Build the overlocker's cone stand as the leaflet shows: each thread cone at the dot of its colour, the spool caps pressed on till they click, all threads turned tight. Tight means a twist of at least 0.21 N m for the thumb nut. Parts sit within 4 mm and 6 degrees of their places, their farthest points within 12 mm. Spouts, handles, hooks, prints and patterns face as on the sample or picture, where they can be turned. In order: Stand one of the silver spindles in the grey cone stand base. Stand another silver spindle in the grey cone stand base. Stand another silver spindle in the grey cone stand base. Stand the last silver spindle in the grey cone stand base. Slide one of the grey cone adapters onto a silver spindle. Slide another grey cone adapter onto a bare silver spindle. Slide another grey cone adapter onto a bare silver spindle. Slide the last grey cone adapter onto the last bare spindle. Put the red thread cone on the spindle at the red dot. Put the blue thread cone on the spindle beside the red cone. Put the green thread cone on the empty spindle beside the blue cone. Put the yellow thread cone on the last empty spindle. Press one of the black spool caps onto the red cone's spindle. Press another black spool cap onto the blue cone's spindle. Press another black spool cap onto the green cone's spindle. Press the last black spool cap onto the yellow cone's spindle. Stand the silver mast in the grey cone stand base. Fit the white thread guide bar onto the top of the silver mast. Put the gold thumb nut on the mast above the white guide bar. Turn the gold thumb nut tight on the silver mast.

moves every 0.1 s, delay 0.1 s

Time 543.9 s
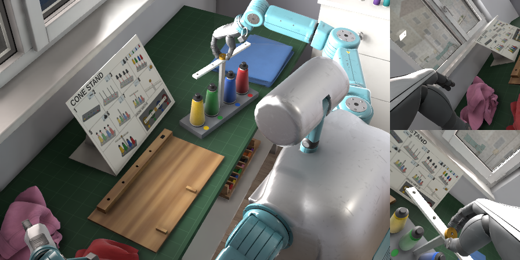C543 R530762622499600500417500556018t513530624i524563625m506564625e615723579 L418759424481593531553536423096t515512623i521394624m504394625e487768366

hold
R500499500500508500500t509535484i497482493m499483492
R500499500500516500500t510541478i497478491m499479490
R500499500500519499500t510542477i496477490m499478489
R500498500500518500500e497494500
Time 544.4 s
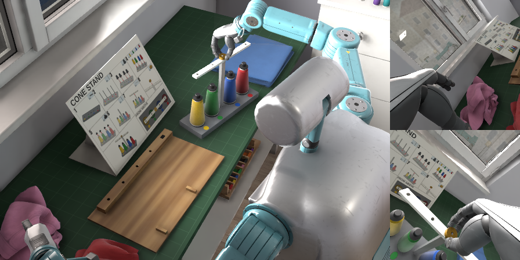C543 R530762622500600499426500567017t513532624i526562625m507564625e615723579 L418759424481593531553536423096t515512623i521394624m504394625e487768366

R500498500501512500500t510541478m497477489
Rt510539480i497478491m495480491
R500499500500501500500t510536483i499480493m495482492
Rt510535484i499481493m496483493
Rt510533485i498481493m499487494
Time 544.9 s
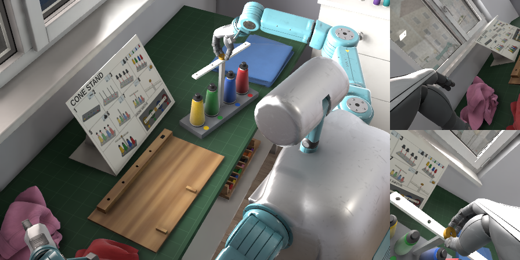C543 R530762623500600500436500577017t514531624i524564625m506561625e614721579 L418759424481593531553536423096t515512623i521394624m504394625e487768366

R500499499500498500500t508529488i496483494m500490496
R500499499500490500500t508526490i497485495m501492497
R500499500500481500500t505518494i498489497m500494498
R500500501500477500500t500505499i500496499m499498499
R500500500500478500500t497500500i500499500m499501500
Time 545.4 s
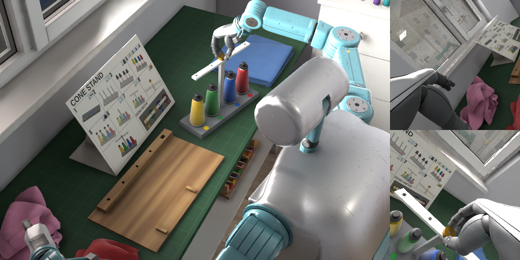C543 R530761622500600500423500564017t518530624i524565626m506560625e615722579 L418759424481593531553536423096t515512623i521394624m504394625e487768366

R500500500500486500500t497499500i500500499m500502500
Rt497499499i500501499m500503500
R500500500t498499499i500502499m500503500
Rt499495499i500505500m500507500
Rt499493500i499507500m501508501
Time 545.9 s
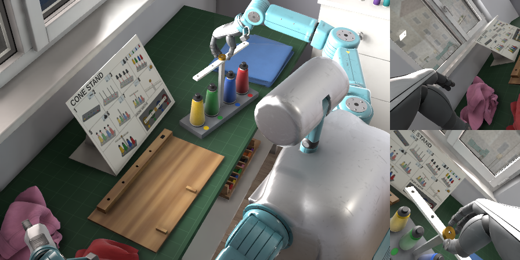C543 R530761622499600500413499550024t515527624i525568625m505563625e615723579 L418759424481593531553536423096t515512623i521394624m504394625e487768366

Rt500495500i499504500
Rt500498501i499500500
hold
Ri500499500
R501501500t501501500
hold
R500501499
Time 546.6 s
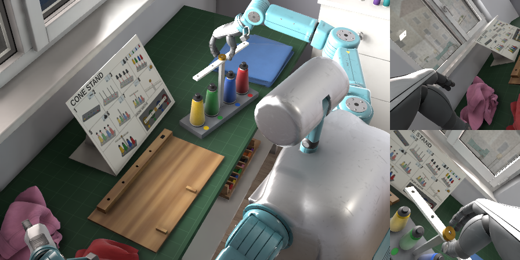C543 R530761622499600500413500550034t515522625i524571625m506571625e615723579 L418759424481593531553536423096t515512623i521394624m504394625e487768366

hold
R500500500
Rt500501500m501499500
R500500500t500507500i500494500m501495500
R499500498t500511500i500489500
Rt500505500i500492500m500494500
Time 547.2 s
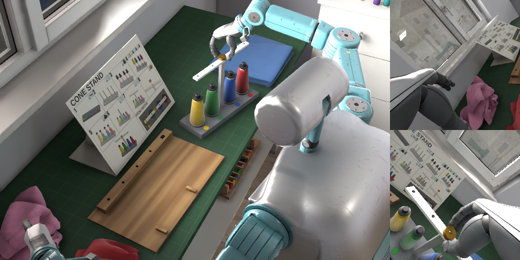C543 R530762622499600500413500550028t515526625i524568625m507568626e615723579 L418759424481593531553536423096t515512623i521394624m504394625e487768366

Rt500500499i500501500m500494500
Rt500502499i500497499m500499499
Rt502521494i498488497m499493497
R500500500500507500500t503533487i497482494m499488493
R500500500500519500500t504533487i497482494m499487494
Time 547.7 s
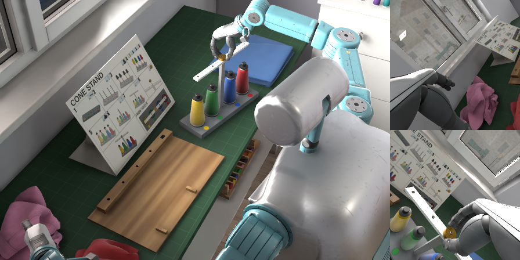C543 R530762622499600500414500551019t515530624i524565626m506562625e615723579 L418759424481593531553536423096t515512623i521394624m504394625e487768366

R500500501500527500500i497481493
R500499501500529500500t506532486i497480492m499487494
R500499501500522500500t507530488i497482494m499488495e495495500
R500499500500511500500t509530487
Rt512534484i497481493m500486493
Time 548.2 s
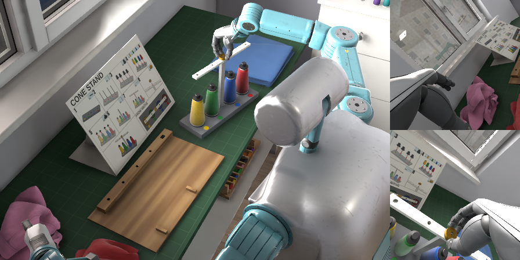C543 R530762622499600500441500580016t509531623i524563625m506562624e614722579 L418759424481593531553536423096t515512623i521394624m504394625e487768366

Rt513537482i496480492m500484492
Rt513538481i496479491m499483492
Rt513536483i496480492m499484493
Rt513534484i497481492m499485493
Rt513531486i496482493m500487494
Rt512529488i496483494m499488495
Rt512527489i496484494m500489495
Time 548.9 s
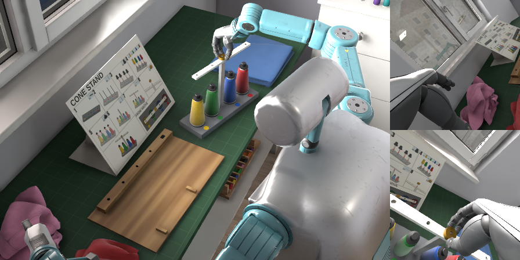C543 R530762622499600500441500581016t511532624i525563625m506562624e614721579 L418759424481593531553536423096t515512623i521394624m504394625e487768366

Rt512526490m500490496
Rt512525490i496484494
Rt512525491i497485495m499491496
R500499499500502500500t512524491
R500499500500509500500t512527490i497483494m499490496
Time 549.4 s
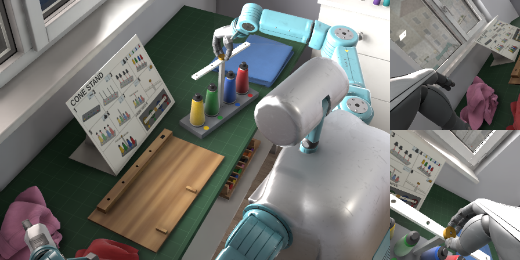C543 R530762622499600500441500581017t513531624i525564626m506562624e614721579 L418759424481593531553536423096t515512623i521394624m504394625e487768366

R500499500500516500500
R499499500500519499500t511529488i496482493m500490496
R499499500500518499500
R499499500500512500500t511528488m500492496
Rt511526489m500496498
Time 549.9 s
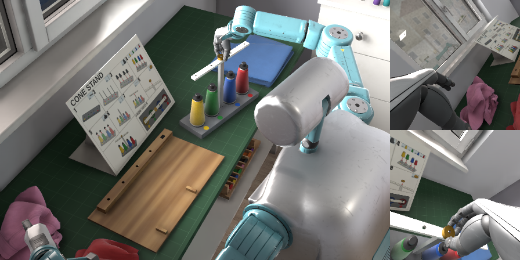C543 R530762622500600500464500593014t514532624i525565626m506558623e610721579 L418759424481593531553536423096t515512623i521394624m504394625e487768366

Rt511525490
R500499499
hold
Rm500497499
R500499500500497500500
R500499500500487500500
R500499500500477500500t508516495i497487496m500498499
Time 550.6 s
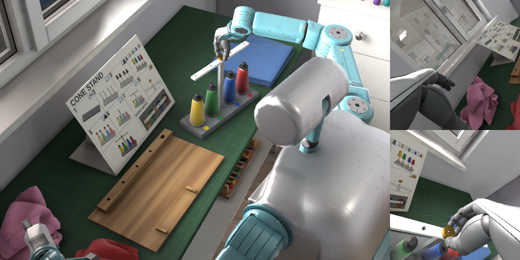C543 R530762622500600500464500593015t514532624i525565626m506558623e610721579 L418759424481593531553536423096t515512623i521394624m504394625e487768366

R500499500500472500500t501504499i499497499m500499500
R500499500500474500500t497500500i501500500m500501500e510499499
R500499500500485500500t496499500i500501500m500503501
Rt497498499m500504500
Rt499498499i500501499m500504500
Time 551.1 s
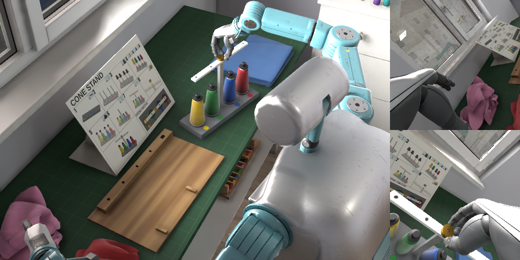C543 R530761622500600500431500572018t515530624i526568626m506559623e615721579 L418758424481593531553537423096t515512623i521394624m504394625e487768366

Rt500493499i500505499m500508500
Rt501493500i499506499m500509501
Rt501494501i499503500
Ri499500500m500504501
hold
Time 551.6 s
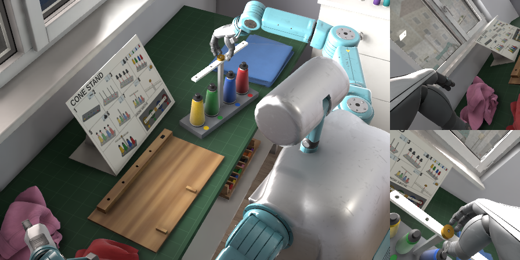C543 R530761622500600500431500572033t515523624i524573625m506569624e615721579 L418759424481593531553536423096t515512623i521394624m504394625e487768366

hold
R500501500i500499500m500501501
hold
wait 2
R498500498
R496500496t500503500i500497500m500497500
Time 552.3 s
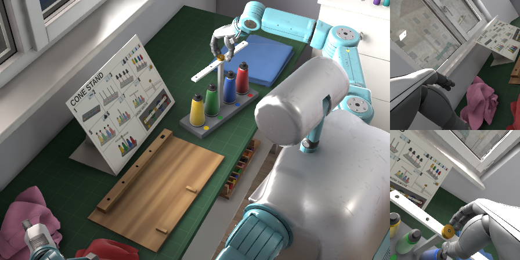C543 R530762622500600500431500572035t515522624i524571625m506571626e615721579 L418759424481593531553536423096t515512623i521394624m504394625e487768366

R495500496t500508500i500492500m500491500
R496500497t500504500i500497500m500497500
Rt501512498i499494499m500494498
Rt503527491i498487496m500487495
Rt504531487i498484494m500484493
